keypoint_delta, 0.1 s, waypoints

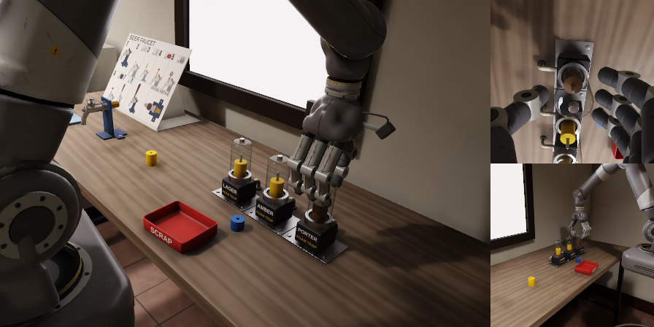R 177 344 648, -1 100 0, -70 -1 -72, 59, tips 0 -42 176, 30 40 178, 0 40 178, -30 40 178. Camera 485, 3 43 90, 100 -6 0

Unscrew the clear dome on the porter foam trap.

R499508500491500491509500509t500509500i500491500m500491500r500491500
